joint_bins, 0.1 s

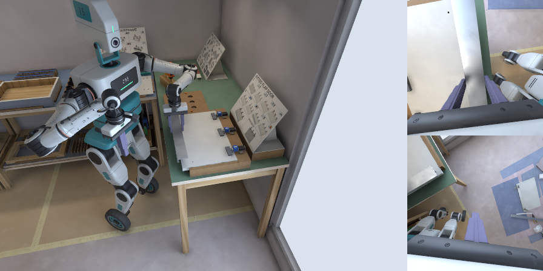R joints 95 68 -67 112 103 -115 47, 379 -341 279, 0 0 -100, 0 -100 0, 0. L joints 75 29 -79 113 -101 99 29, 381 82 100, 0 1 -100, -80 -60 0, 55. Torso joints 379. Base. Camera 1002 -919 1028, -32 70 -64, 91 42 1

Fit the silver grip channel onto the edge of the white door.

128 128 128 128 128 128 128 0 126 126 125 127 124 126 129 91 128 128 128 128
